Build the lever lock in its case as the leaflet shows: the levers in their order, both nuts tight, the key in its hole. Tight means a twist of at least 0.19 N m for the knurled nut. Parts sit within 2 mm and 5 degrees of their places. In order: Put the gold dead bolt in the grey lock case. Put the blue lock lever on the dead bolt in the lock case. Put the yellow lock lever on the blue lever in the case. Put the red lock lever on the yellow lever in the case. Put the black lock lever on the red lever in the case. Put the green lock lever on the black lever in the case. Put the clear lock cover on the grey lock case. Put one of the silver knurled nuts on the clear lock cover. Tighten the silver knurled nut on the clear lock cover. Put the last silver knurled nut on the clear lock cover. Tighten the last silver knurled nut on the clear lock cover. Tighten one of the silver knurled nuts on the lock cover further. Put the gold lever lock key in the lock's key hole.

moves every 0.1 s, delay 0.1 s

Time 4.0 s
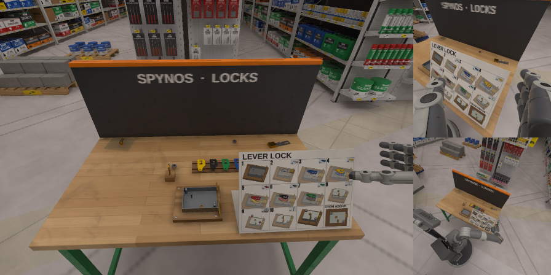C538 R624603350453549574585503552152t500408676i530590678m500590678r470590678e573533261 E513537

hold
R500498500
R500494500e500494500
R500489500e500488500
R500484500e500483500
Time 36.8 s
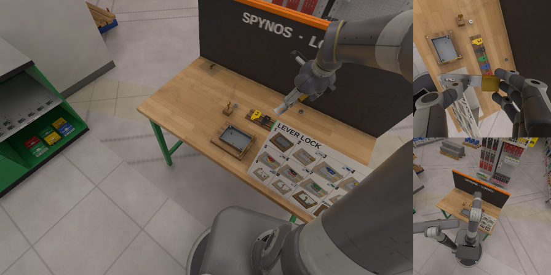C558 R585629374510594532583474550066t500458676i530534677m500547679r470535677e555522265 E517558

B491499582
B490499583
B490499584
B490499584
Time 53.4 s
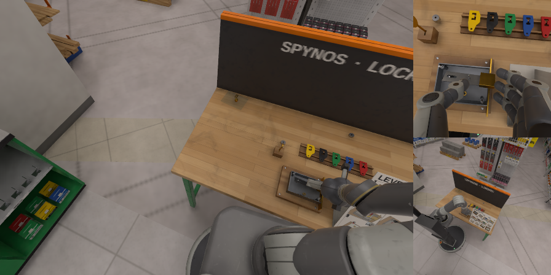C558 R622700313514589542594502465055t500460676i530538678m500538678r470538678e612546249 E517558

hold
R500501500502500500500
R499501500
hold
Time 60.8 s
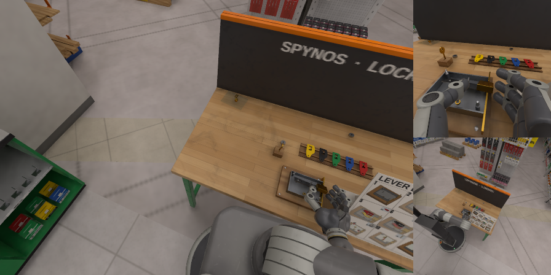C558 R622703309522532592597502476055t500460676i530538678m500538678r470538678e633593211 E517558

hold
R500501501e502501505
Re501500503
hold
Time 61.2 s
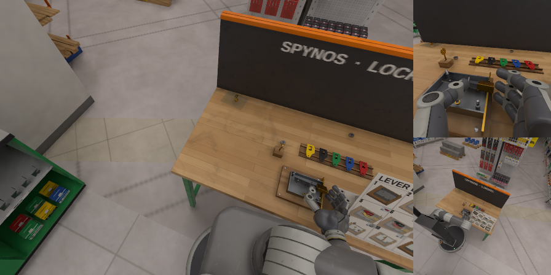C558 R622704309522530593597502477055t500460676i530538678m500538678r470538678e634593213 E517558

hold
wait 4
R500498500
R500496500
R501492500
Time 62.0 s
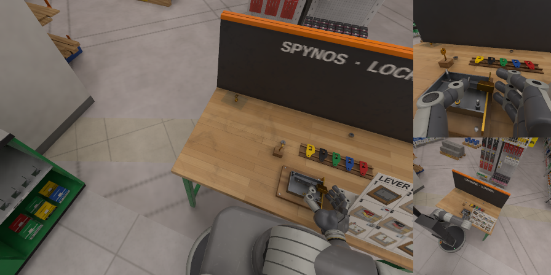C558 R622703309522530593597502476055t500460676i530538678m500538678r470538678e634592214 E517558

R502488502498500501500
R503487507493501503500
R505487513487501504500
R509488518483502505500
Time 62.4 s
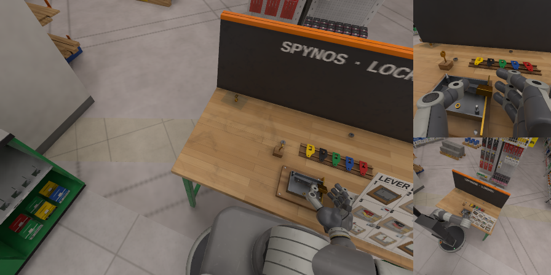C558 R623698311522537590597504475055t500460676i530538678m500538678r470538678e631578221 E517558

R511489521480503506500
R509490523478503507500e470440550
R504490522477503507500t500496500i500504500m500504500r500504500e463444550
R499492517475503507500t500488500i500512500m500512500r500512500e458449551
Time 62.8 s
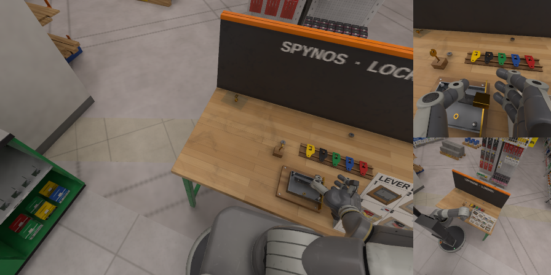C558 R628695320519565574595505471056t500460676i530538678m500538678r470538678e619553242 E517558

R496494512475503508500t500484500i500516500m500516500r500516500e457458549
R496497507475502509500e463470542
R499501502475502509500
R501504499476501509500
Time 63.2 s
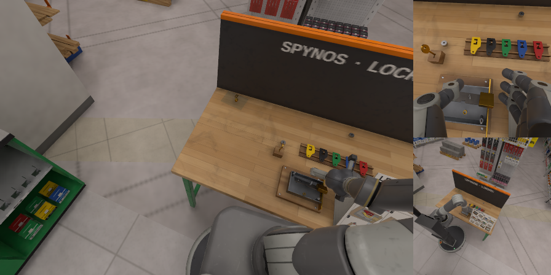C558 R626693324512589545594505465085t500445676i530553678m500553678r470553678e605540259 E517558

R501506499475501510500
R501506499474501510500e498508538
R501507500474501510500e500513544
R500507500474501510500e506520544
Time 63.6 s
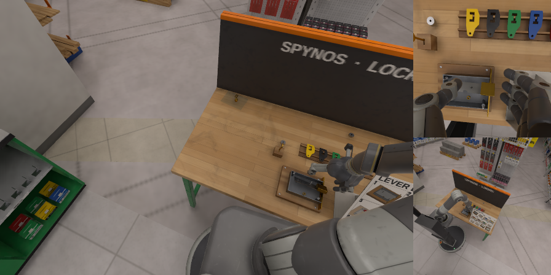C558 R625696323498599510592506461088t500444676i530554678m500554678r470554678e604543273 E517558

R502508498473501510500e511528544
R502510498473501510500
R502509499476500508500
R502507498483500506500
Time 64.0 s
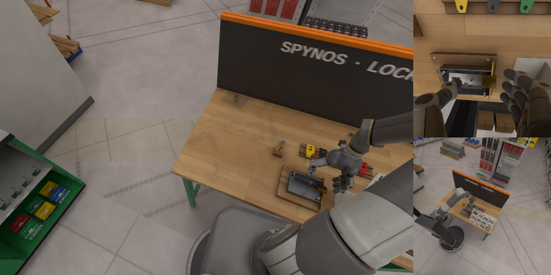C558 R624699322482594472590505457088t500444676i530554678m500554678r470554678e608556291 E517558

R502505497491500503500
R501503497496500501500
hold
hold
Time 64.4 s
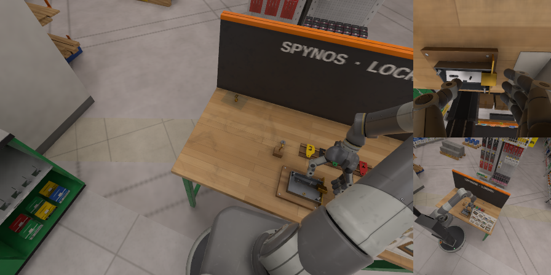C558 R625700321478589461590503456088t500444676i530554678m500554678r470554678e610560295 E517558

hold
hold
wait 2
R500502499
R499505498500499499500
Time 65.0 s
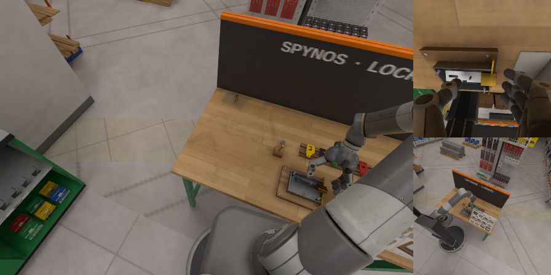C558 R625700321478589461590503456088t500444676i530554678m500554678r470554678e610561295 E517558

R498508497
R498510496
R498510495
R498508496
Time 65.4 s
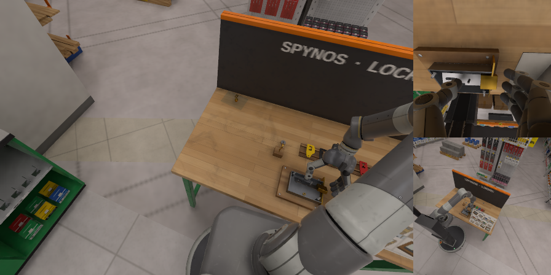C558 R624704319479590461590502457088t500444676i530554678m500554678r470554678e610562296 E517558

R499505498
R499503499501500499500
R500501499
R500500499500500500500
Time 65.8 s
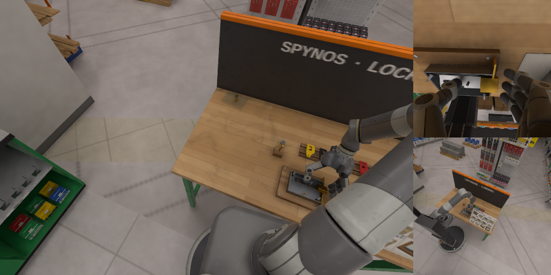C558 R624706319480590462590502457088t500443676i530554678m500554678r470554678e611562296 E517558

hold
hold
hold
Rt500508500i500492500m500492500r500492500
Rt500511500i500488500m500488500r500488500
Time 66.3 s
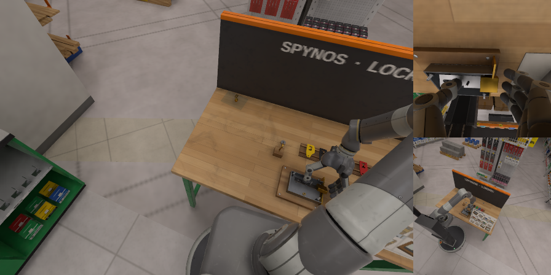C558 R624706319479590461590503457086t500444676i530553678m500553678r470553678e611562296 E517558

Rt500511500i500488500m500488500r500488500
Rt500512500i500490500m500490500r500490500
Rt500505500i500495500m500501500r500495500
Rt500505500i500496500r500496500
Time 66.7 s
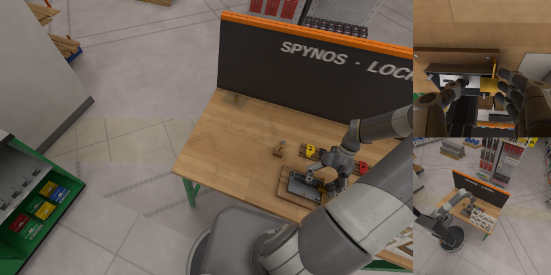C558 R624706319479590461590503457068t500453676i530540678m500545678r470540678e611562296 E517558

Rt500505499i500499500m500496500
Rt500510498i500496499m500492499r500496499
Rt500515497i500494499m500490499r500494499
Rr500495499
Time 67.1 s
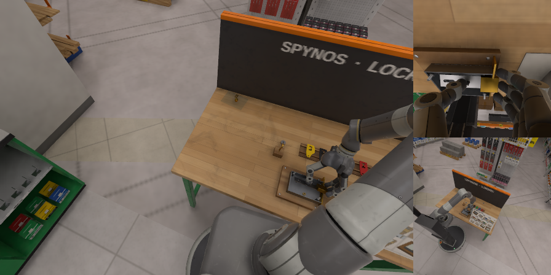C558 R624706319479590461590503457066t500456676i530536677m500545678r470536678e611562296 E517558

Rt500516497i500494499m500488498r500494499
Rm500486498
hold
R501499499
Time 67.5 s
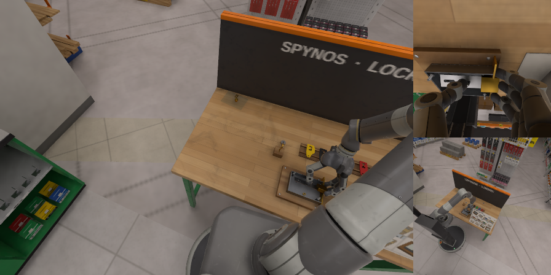C558 R624706319479590461590503457065t500457675i530534677m500546678r470530677e611562296 E517558

R501498499t500514498
R500496499t500512498i500498500m500487499
R499495500502499499500t500510498i500500501r500501500
R499495500505499498500t500508499i500501501m500487499r500502501
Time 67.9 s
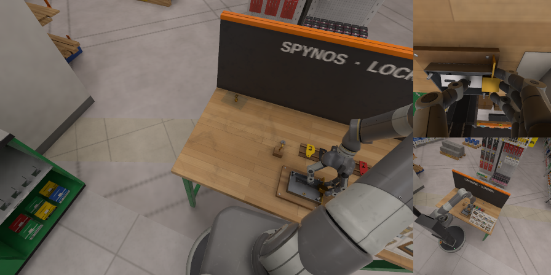C558 R624705318480590462591502458066t500459675i530533677m500548679r470530677e610561295 E517558

R499495498508500496500t500506499i500501500m500488498
R499495497511500495500t500505500r500502501
R499495497513499494500t500504500r500502500
R500496497514499493500i500501500m500489499e494480476
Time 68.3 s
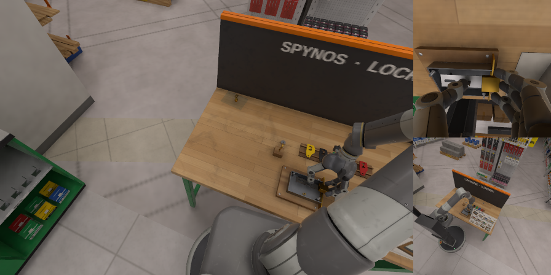C558 R624703318487596476591502459066t500457676i530533677m500547678r470533678e607553288 E517558

R500497496514499494500t500506499m500488499e494482476
R499497496514499494500t500507499e493483479
R499497497513499494500t500509499i500499500r500499500
R499497497513499494500t500509498m500488498
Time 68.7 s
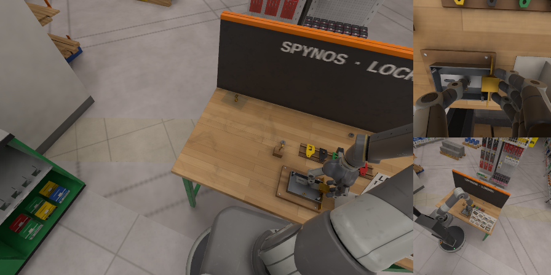C558 R624703317497600497592501461066t500457676i530534677m500546679r470533678e604546279 E517558

R499498497511500495500i500498500m500487498r500498500
R499498498507500497500i500499500m500488499r500499500
R500499499504500498500
R500499500t500507499i500501500m500489499r500501500
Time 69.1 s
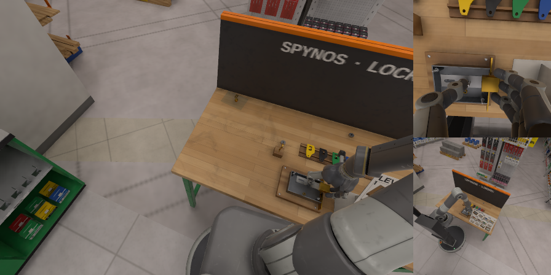C558 R623702316503600509592501461066t500458676i530532677m500547679r470532677e602543276 E517558

Rt500506499
Rt500505499
Rm500488498
Rt500506499m500487498
Rt500508499i500499500m500487498r500499500
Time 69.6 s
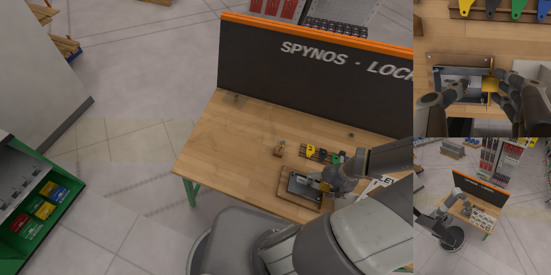C558 R623702316503600509592501461066t500457676i530533677m500547679r470533678e602542276 E517558

Rt500509499
hold
Rm500487498
Rt500508499m500488499
Rt500507499i500501500m500489499r500501500
R499500499t500506499
hold
R499501499500501501500m500488498
R499501499t500507499m500487498
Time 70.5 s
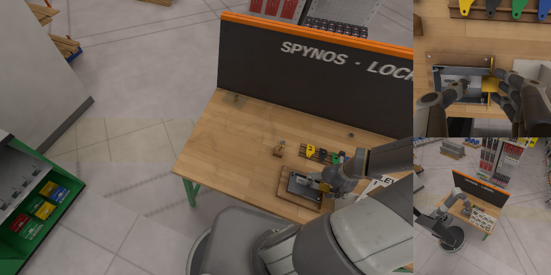C558 R623702316503600509592501461066t500457676i530533677m500547679r470533678e602543276 E517558

R500501499
Rr500499500
R499500500
hold
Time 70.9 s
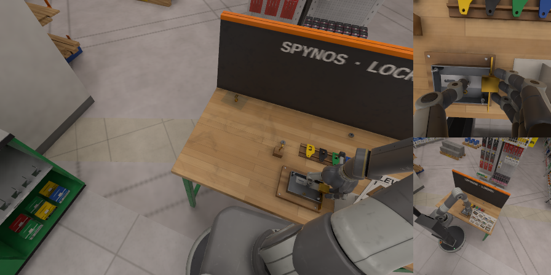C558 R623703316502600509592502460066t500457676i530533677m500546679r470533678e603543276 E517558

hold
hold
Rm500489499r500501500
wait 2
Rm500487498
R500500501
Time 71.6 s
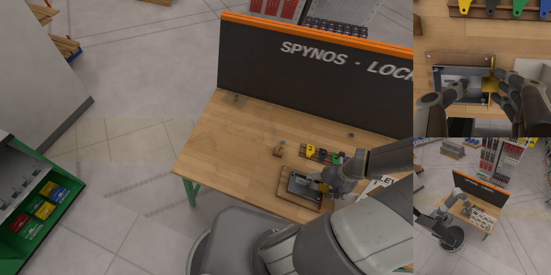C558 R623703316502600509592501461066t500457676i530533677m500547679r470533678e603543276 E517558

R501500501
R501499501
hold
Rt500508499r500499500
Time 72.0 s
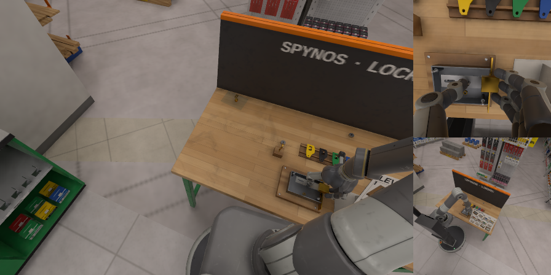C558 R623703316502600509592502460066t500457676i530533677m500546679r470533678e603543276 E517558

hold
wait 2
R500500500
Rt500507499m500489499
R500501500
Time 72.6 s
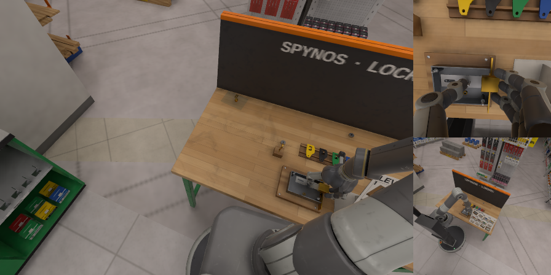C558 R623703316502600509592502460066t500457676i530533677m500546679r470532677e603543276 E517558

R500501500
R500501500
Rm500488498r500501500
hold
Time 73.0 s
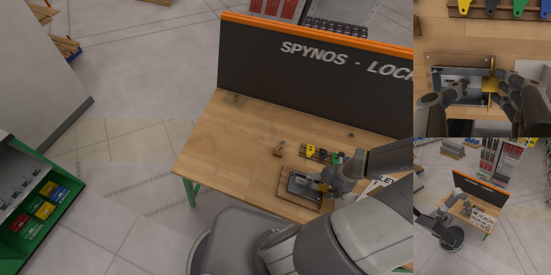C558 R623704316502600509592502461066t500457676i530533677m500546679r470533677e603544277 E517558

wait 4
R500501500
R500502499
R500504499
R500505499
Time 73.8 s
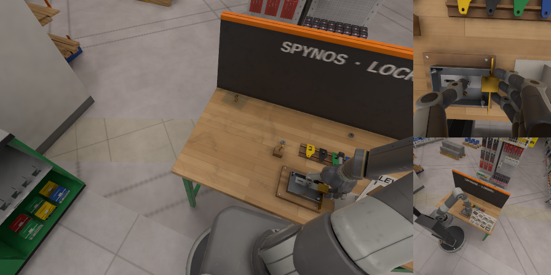C558 R623705316502600509592502461066t500457676i530533677m500546679r470533678e604545278 E517558

R500506500
R500507500
R500506500
R501504499
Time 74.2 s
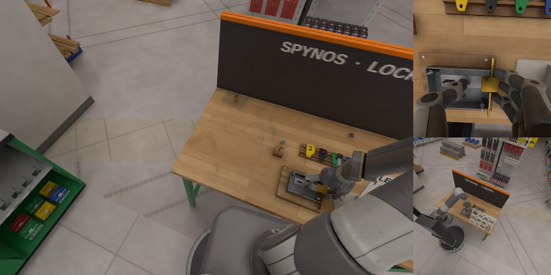C558 R623708316502600509592502460066t500457676i530533677m500546679r470533678e605547280 E517558

R501502499
R501501499
Rt500510499i500499500m500488499r500499500
hold
Rt500511498m500488498
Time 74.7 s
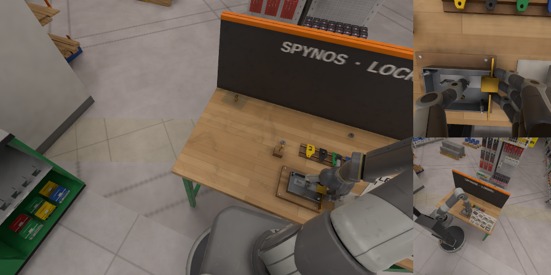C558 R624709316502600509592502461066t500457676i530532677m500545678r470532677e606547280 E517558

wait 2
R500502500t500505500m500494500
Rt500499500m500500501
Rt500498500i500502500m500501500r500502500
Rt500497500i500503500m500502500r500503500
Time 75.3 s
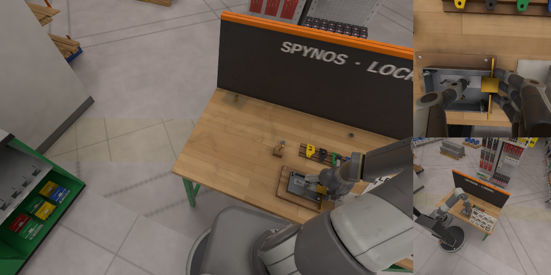C558 R624709316502600509592502461069t500455676i530533677m500547679r470532677e606547281 E517558

Rt500496500i500505500m500504500r500505500
Rt500492500i500513500m500508500r500513500
Rt500491500i500514501m500506500r500514501
Rt500491499m500501499r500511500
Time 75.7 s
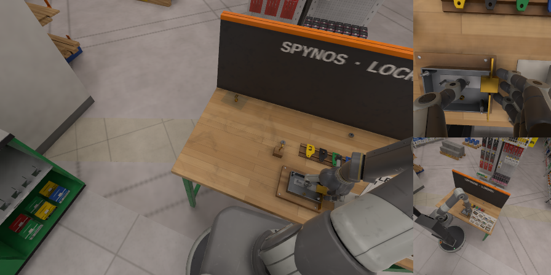C558 R624709316502600509592502460080t500450676i530544678m500553679r470544678e606547280 E517558

Rt500493499m500497499
Ri500502500
Rt500502500m500498500r500501500
Rt500504500
Rt500505501
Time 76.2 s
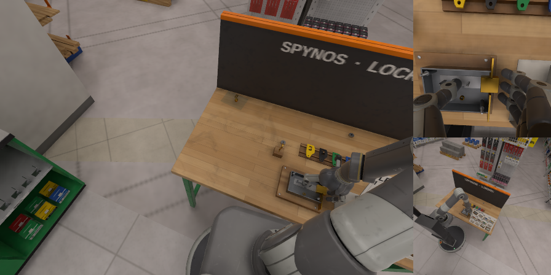C558 R624710316502600509592502460083t500444675i530549678m500550678r470549678e606548281 E517558

hold
hold
R501496500
R501491500t500501500
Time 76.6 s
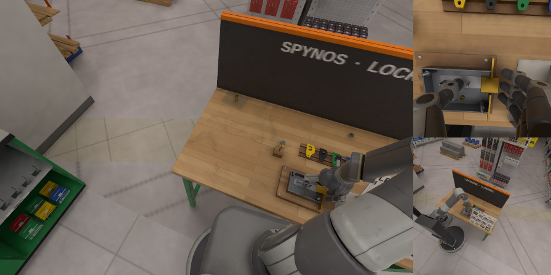C558 R624709316502600509592502460079t500448676i530549678m500550678r470549678e606547280 E517558

R501482501
R502474504
R505472513
R508476520
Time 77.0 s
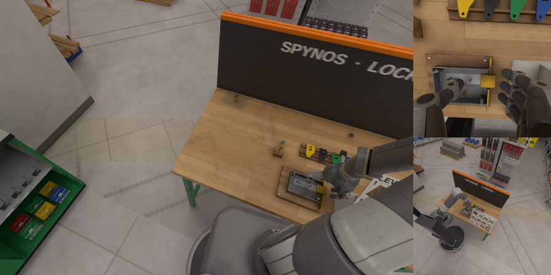C558 R625699319503600509592501460078t500448676i530549678m500550678r470549678e601541275 E517558

R508485520
R507493515e503502498
R503497508
R501499502
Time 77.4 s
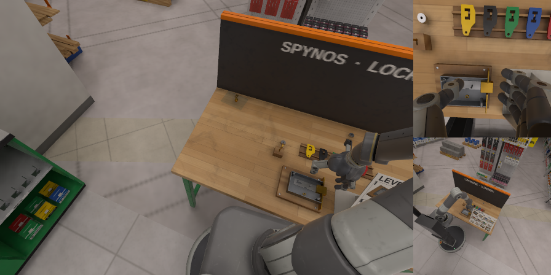C558 R627694325502600509592502460078t500448676i530549678m500550678r470549678e601541274 E517558

hold
hold
Rt500498501i500504500m500502501r500505501
Rt500488503i500518501m500512503r500520501
Rt500477504i500549495m500526503r500549495
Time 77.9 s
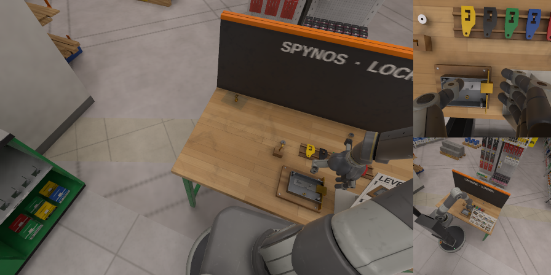C558 R628694325502600509592502460081t500447677i530551678m500551678r470552679e601541274 E517558

Rt500468500i500561485m500531500r500560485
Rt500472498i500548482m500528497r500547482
Ri500523487
Rt500489497i500513491r500512491
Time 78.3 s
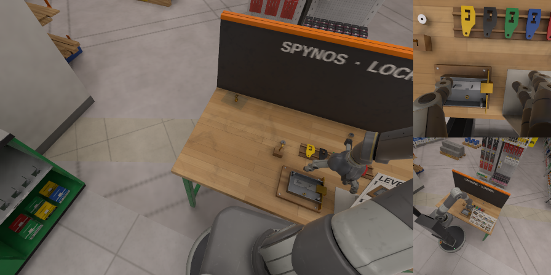C558 R628694325502600509592502460148t500415678i530614665m500586679r470614665e601541274 E517558

Ri500509493r500508494
Rr500506495
R500500503501500499500t500507499m500492500
R501500507502500498500t500511500m500488500
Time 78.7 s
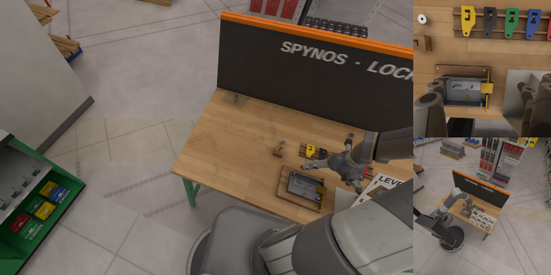C558 R628694325502600509592501460152t500408676i530622659m500590678r470624658e601541274 E517558

R502500514503500495500t500511500m500489500
R504501523504501492500t500509499m500490499
R509502531505501490500t500508499m500489499
R516503535505500490500t500507500m500489500
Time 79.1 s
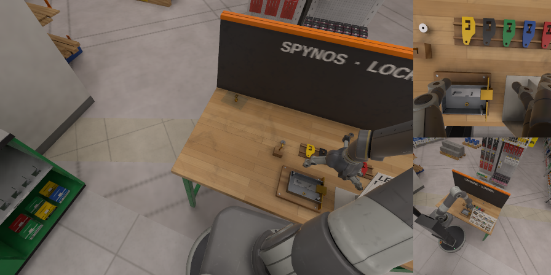C558 R629695333511598514591496460129t500422676i530622659m500574678r470624657e596541283 E517558

R525504531503500492500t500506500m500488500
R534506524500501497500t500507500m500487500
R542507517497501501500t500508500m500488500
R549508509494500505500t500508499m500488500
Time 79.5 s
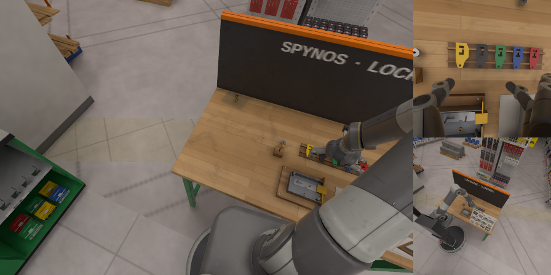C558 R642697345518597516591489459106t500430676i530622659m500559678r470624657e601548290 E517558

R551509506493500508500t500508499m500488497e547536488
R551510506493500508500t500509500m500488493
R547511505494500507500t500509500m500487487
R538513504495500506500t500510500m500487485
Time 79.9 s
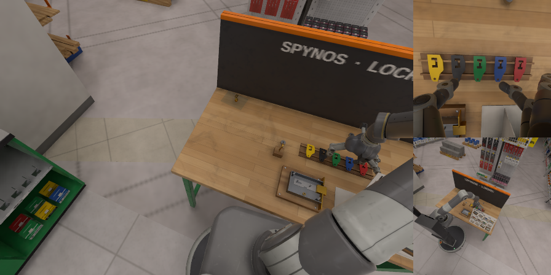C558 R664701348507600505592495460081t500439676i530622659m500543673r470624657e618565288 E517558

R528513503496500504500t500510500m500489490
R518512502498500502500t500510498m500497495
R509510501499500501500t500512491m500498499
R503507500t500512486
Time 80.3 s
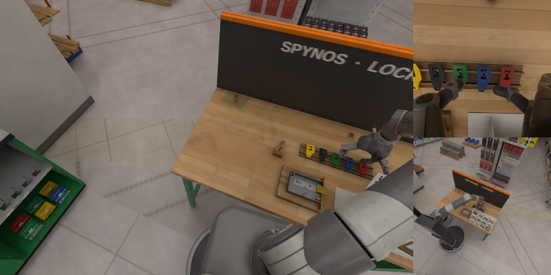C558 R674707349501600500592499460058t500451675i530622659m500531660r470624657e624577290 E517558

R500504500t500511485m500498500
Rt500510493m500497499
Rt500506501i500500499m500487495r500496504
R500500500t500497502i500503497m500500499r500501500
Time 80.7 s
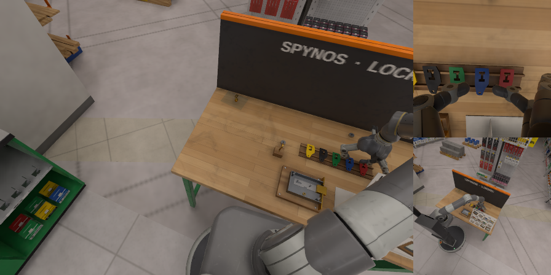C558 R675708349501600500592499460040t500465660i530622660m500529660r470624657e624577291 E517558

Rt500499497m500503501
Rt500500496r500501499
Rt500502497i500504496
Rt500502499
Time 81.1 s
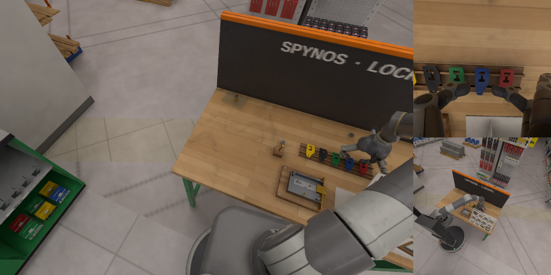C558 R675708349501600500592499460040t500465659i530621660m500529660r470623658e624577291 E517558

hold
R500501500t500502500i500505496r500503497
R500504500
R501508501
R501512501500499500500
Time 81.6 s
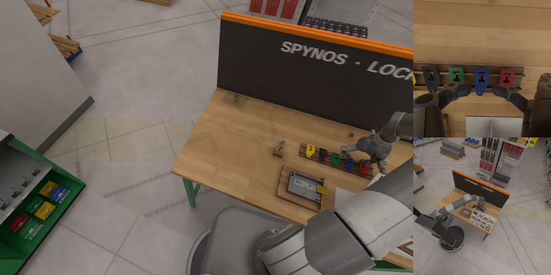C558 R675710349501600500592499460038t500468658i530622659m500529660r470622659e625579291 E517558

R501514501r500504496
R501512500
R500509500
R500505500
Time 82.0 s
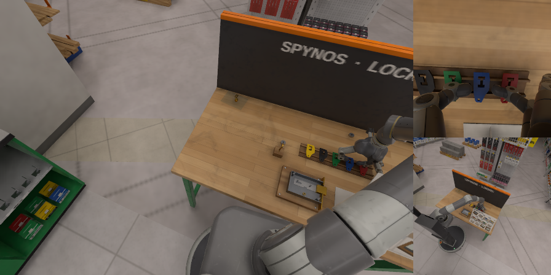C558 R675715349501600500592499461038t500468658i530623658m500529660r470622659e626582292 E517558

R500503500
hold
hold
hold
